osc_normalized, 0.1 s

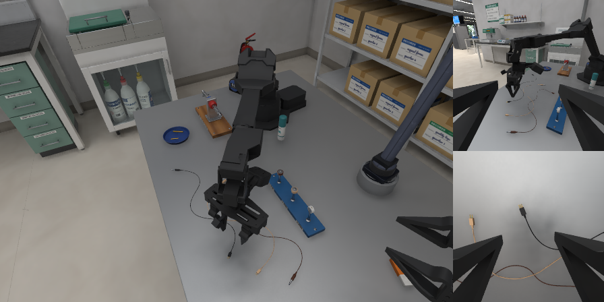R 453 -54 55, 7 5 -100, 33 -94 -3, 56. L 291 183 236, 37 -92 -10, -93 -36 -6, 66. Camera 606 240 626, -34 -66 -68, -86 50 -6

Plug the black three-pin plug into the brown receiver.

[0.033, 0.026, -0.029, -0.001, 0.003, 0.091, -0.71, 0.000, 0.000, 0.000, 0.000, 0.000, 0.000, -1.00]
